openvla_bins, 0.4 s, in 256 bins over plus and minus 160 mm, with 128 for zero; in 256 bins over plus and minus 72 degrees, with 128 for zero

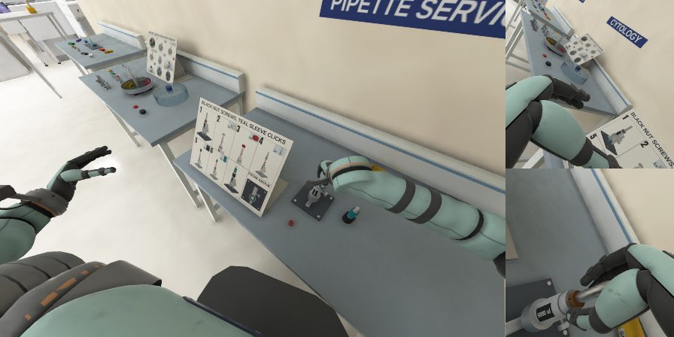R 225 40 559, 8 59 81, 16 -81 57, 29, tips 13 19 104, 18 60 105, 3 60 105. L -352 -21 413, 77 -45 46, 64 52 -56, 81, tips 13 10 103, 18 -89 104, 3 -89 105. Base. Camera 623, -3 -64 -77

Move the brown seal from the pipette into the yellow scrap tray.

128 130 131 128 128 128 58 128 132 128 128 124 128 128 124 128 128 128 128 128 128 128 255 128 128 128 128 128 128 128 128 128 128 128 128
